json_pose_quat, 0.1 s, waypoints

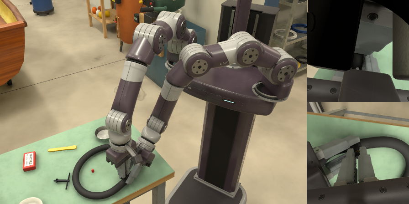R 542 -132 66, 0 0 -100, 99 -10 0, 9. L 531 -131 22, 77 -8 -64, -10 -100 1, 23. Base. Camera 1039 325 839, -68 -45 -58, -56 83 0
{"right": {"position": [0.542, -0.132, 0.066], "rotation": [0.001, -0.743, -0.669, -0.001], "gripper": 0.009}, "left": {"position": [0.531, -0.131, 0.022], "rotation": [0.025, 0.904, -0.043, 0.425], "gripper": 0.023}, "base": [0.000, 0.000, 0.000]}

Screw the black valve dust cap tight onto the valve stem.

{"right": {"position": [0.541, -0.131, 0.066], "rotation": [0.001, -0.916, -0.402, -0.002], "gripper": 0.000}, "left": {"position": [0.531, -0.130, 0.022], "rotation": [0.024, 0.904, -0.038, 0.425], "gripper": 0.000}}
